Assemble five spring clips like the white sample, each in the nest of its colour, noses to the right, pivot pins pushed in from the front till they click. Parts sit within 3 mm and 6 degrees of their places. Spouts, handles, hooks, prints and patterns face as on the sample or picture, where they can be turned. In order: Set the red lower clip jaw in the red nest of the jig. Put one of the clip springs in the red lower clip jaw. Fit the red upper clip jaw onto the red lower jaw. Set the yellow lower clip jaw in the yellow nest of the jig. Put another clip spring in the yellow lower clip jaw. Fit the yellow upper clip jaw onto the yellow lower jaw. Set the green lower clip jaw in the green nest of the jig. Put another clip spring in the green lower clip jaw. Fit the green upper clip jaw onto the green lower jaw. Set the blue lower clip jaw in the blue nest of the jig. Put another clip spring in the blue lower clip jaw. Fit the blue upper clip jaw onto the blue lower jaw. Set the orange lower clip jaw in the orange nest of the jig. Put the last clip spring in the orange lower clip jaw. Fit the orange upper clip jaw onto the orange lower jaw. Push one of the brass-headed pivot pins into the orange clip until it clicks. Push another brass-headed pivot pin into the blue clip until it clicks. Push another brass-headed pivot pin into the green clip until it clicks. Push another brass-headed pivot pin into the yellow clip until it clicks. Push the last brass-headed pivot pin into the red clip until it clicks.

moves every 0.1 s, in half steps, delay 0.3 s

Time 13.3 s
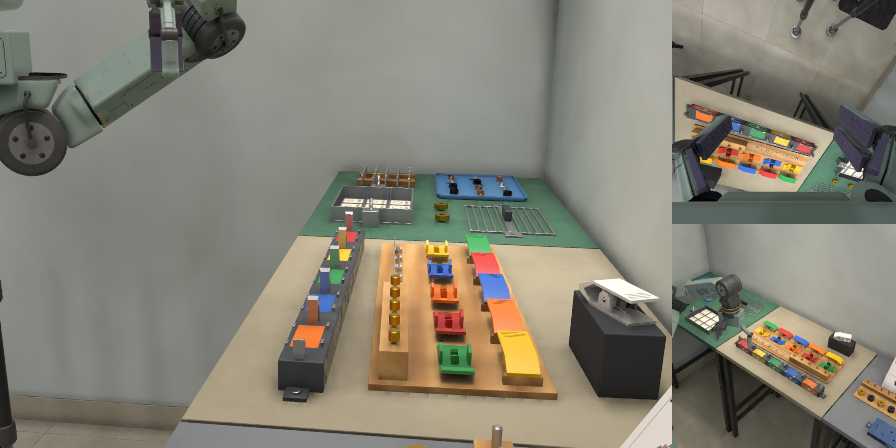C515 R445514501500600500473500596120e445496580

hold
B502498500
B506492500
B513484500
B519477500
B524471499
B528467499
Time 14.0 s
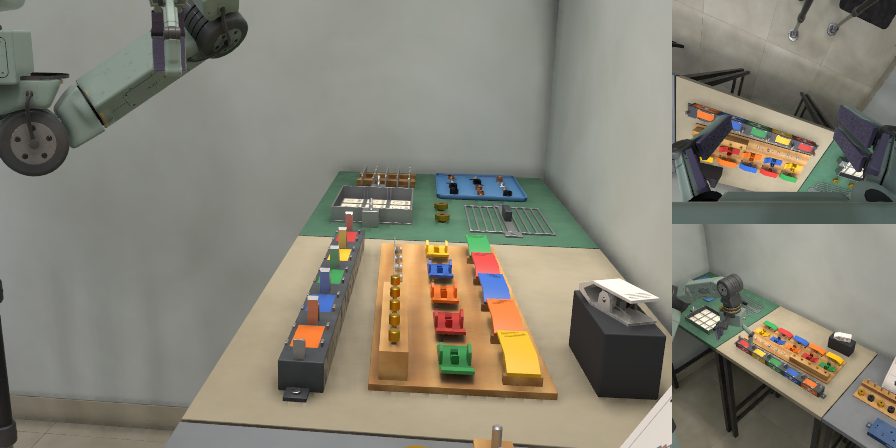C515 R448514499500600500473500596120e448496578

B530464500
B531461500
B531462500
B530464499
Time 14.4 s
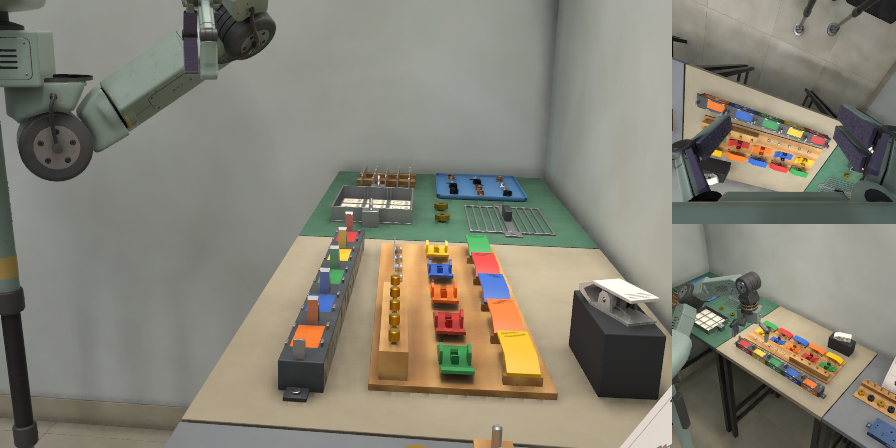C515 R463514488500600500473500596120e463496567

B526469499
B522473500
B517479500
B511486500
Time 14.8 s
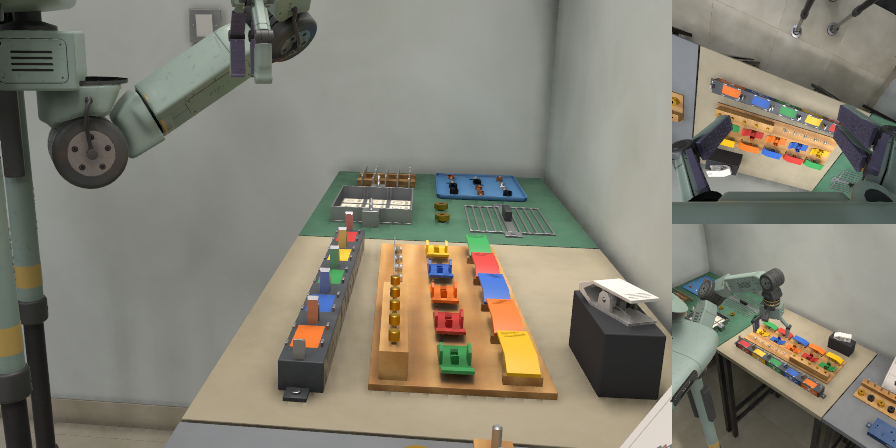C515 R480514476500600500474500596120e480496555

B505493500
hold
hold
hold
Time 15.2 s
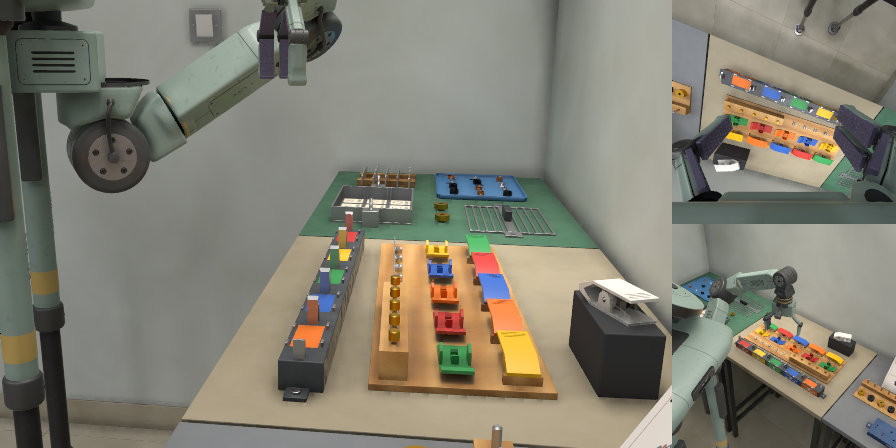C515 R487514471500600500474500596120e487496550

hold
hold
hold
R512510498500496500460
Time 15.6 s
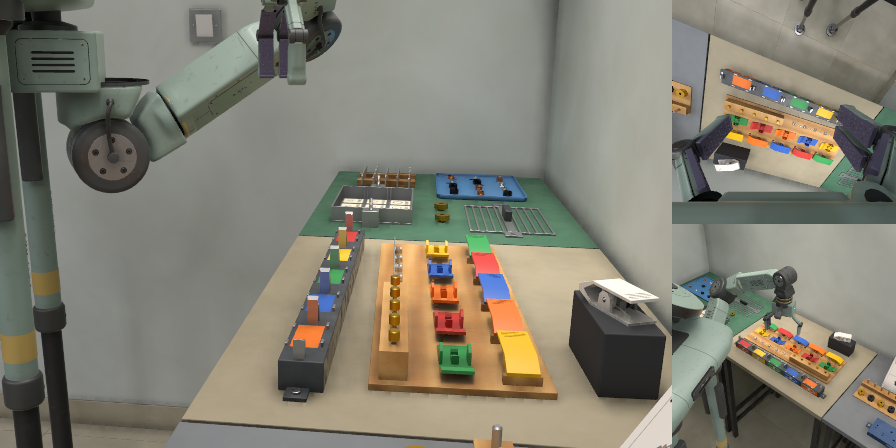C515 R486514471500600500474500596120e487496550

R526524495500488500460
R543542492500470500460
R561558488500454500460
R571570486500446500460
R577576486500442498460
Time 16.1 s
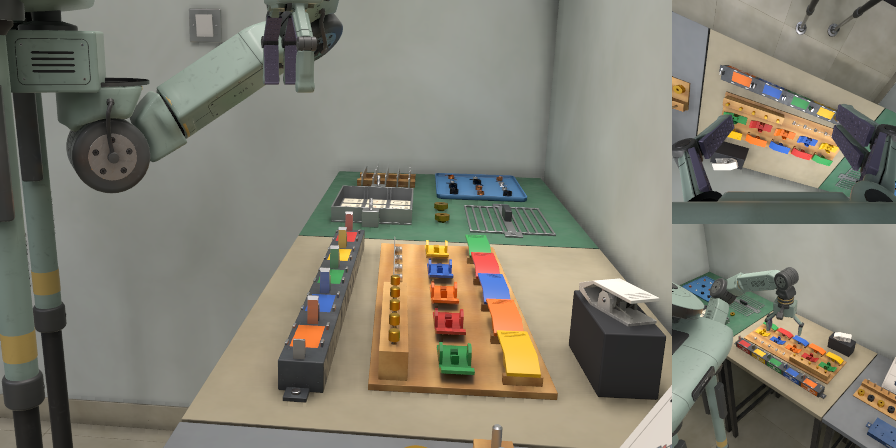C515 R490517470500600500467500594111e487497551

R577576486500442498460
R575576486498442498464
R573578486498444498500
R575580486500444498500
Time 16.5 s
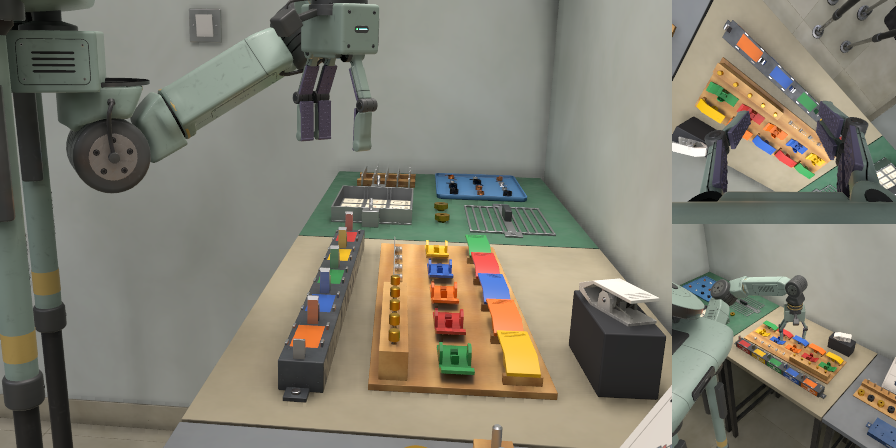C515 R504531468500600501436499577080e489499551

R573582484500446498500
R569580487498450498500
R565584487498454498500
R555578489500462498500
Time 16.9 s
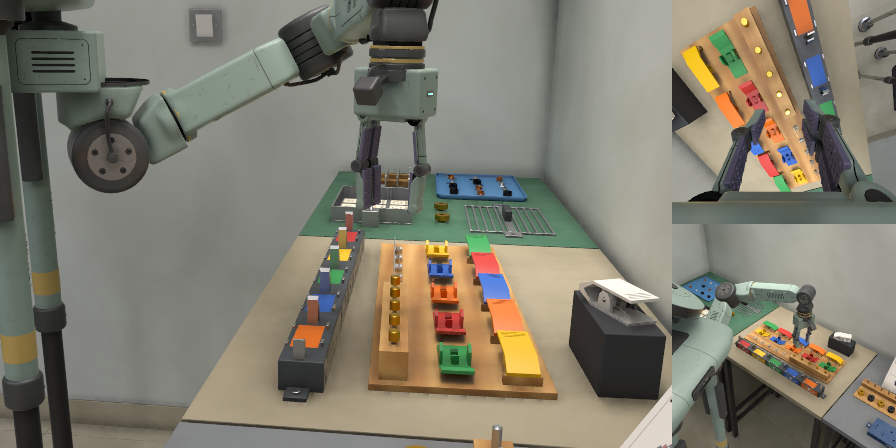C515 R520548465499600501410499543045e492504548

R537564491500478498500
R520544495
R508520499
hold
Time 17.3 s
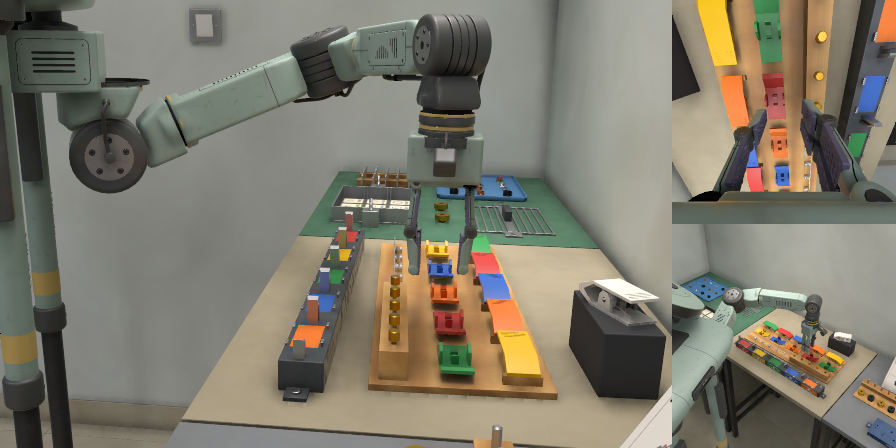C515 R534566462499600501400499510044e497511544

R500500498
hold
hold
R500500500
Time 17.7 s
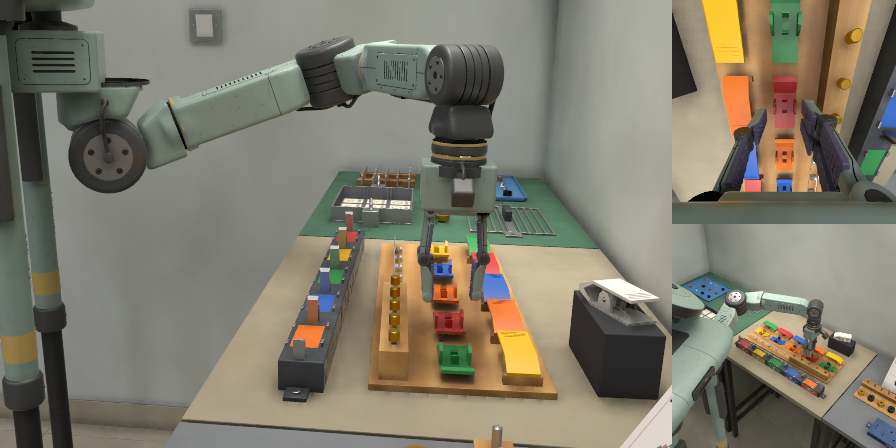C515 R537572462500600500400500507044e498514543

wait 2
R500514500
R498530500498500502500
R498536500
R500532500
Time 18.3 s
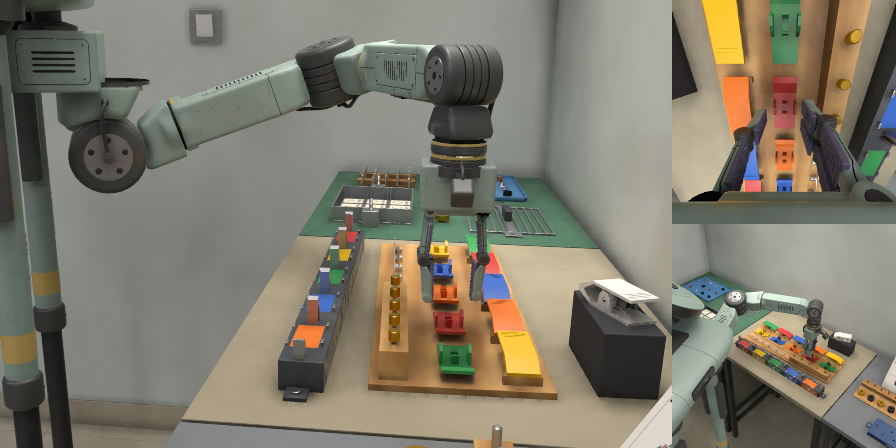C515 R537572461500600500400500507044e498514543

R500518500
R500504500
hold
R500500500500500500460
